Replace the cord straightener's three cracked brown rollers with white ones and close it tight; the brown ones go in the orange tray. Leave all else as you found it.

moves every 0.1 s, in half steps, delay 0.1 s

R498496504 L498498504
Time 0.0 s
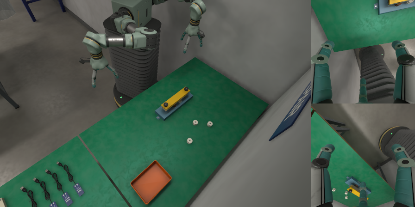C554 R431685429500600500546500589142t500418647i571541647m429541647e496634452 L565675500500600500454500411142t500582647i571459647m429459647e565623571

B501498499
B502491495
R499498502 B505482490
B507472484
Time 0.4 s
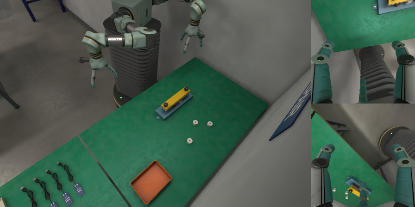C554 R428685428500600500547500588142t500418647i571541647m429541647e493634448 L564675497499600500453499412142t500582647i571459647m429459647e563623566

B510463479
B511455475
B513449471
B514443468
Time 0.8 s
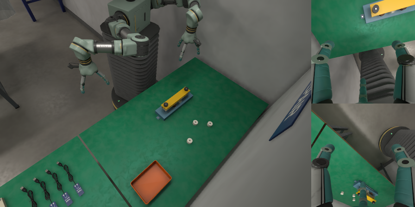C554 R414685413500600500553500585142t500418647i571541647m429541647e481634430 L554675473500600500448500415142t500582647i571459647m429459647e558623543

B515439466
B515436465
B515435463
B515435463
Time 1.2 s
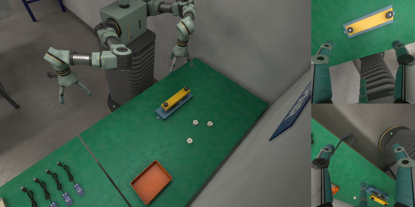C554 R392686393500600500561500580142t500418647i571541647m429541647e460634404 L537675440500600500440500420142t500582647i571459647m429459647e548623509

B515437464
B515441467
B514446470
B512452473
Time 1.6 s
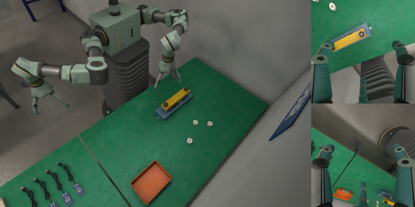C554 R369686377500600501568499574142t500418647i571541647m429541647e438633382 L517675409500600501432500426142t500582647i571459647m429459647e536623478

B510459477
B508467481
B506476486
B504486492
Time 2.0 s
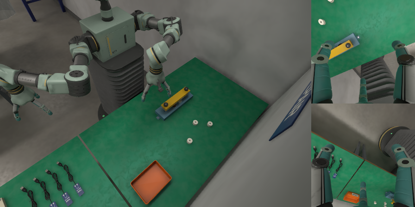C554 R354686368500600500572499570142t500418647i571541647m429541647e424633370 L504675393500600501428500430142t500582647i571459647m429459647e527623461

hold
hold
hold
hold
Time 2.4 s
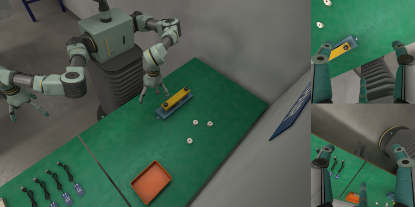C554 R354685368500600500572500569142t500418647i571541647m429541647e423633368 L504675392500600500428500430142t500582647i571459647m429459647e526623459

hold
hold
hold
hold
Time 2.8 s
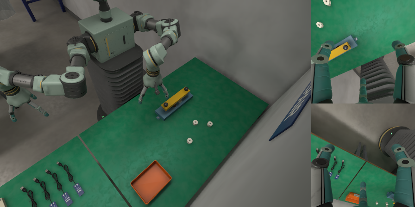C554 R353686367500600501572499569142t500418647i571541647m429541647e422634368 L503675391500600501428500431142t500582647i571459647m429459647e525623458

hold
E505501
L498498504 E525505
E557511
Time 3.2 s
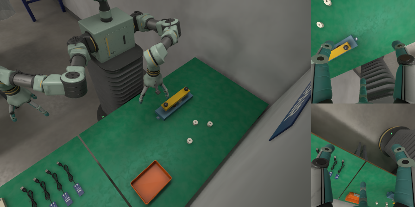C554 R353685368500600500572500569142t500418647i571541647m429541647e422634368 L504675392500600500428500430142t500582647i571459647m429459647e526623458

E593518
E620523
E632525
E625524
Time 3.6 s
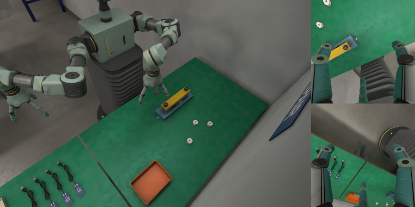C554 R353686368500600500572500569142t500418647i571541647m429541647e422634368 L503675391500600500428500430142t500582647i571459647m429459647e525623458

E601519
E565512
hold
hold
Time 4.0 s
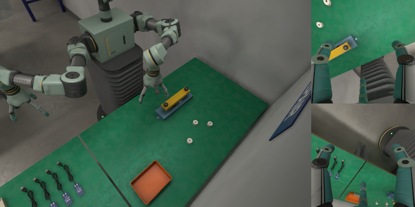C554 R353685368500600500572500569142t500418647i571541647m429541647e422634368 L503675391500600500428500430142t500582647i571459647m429459647e525623458

R500498503
hold
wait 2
Rt500504500i497498500m503498500 L524508524500518500500t500496500i496502500m504502500
Rt500512500i490494500m510494500 L550520546500536500500t500488500i489506500m511506500
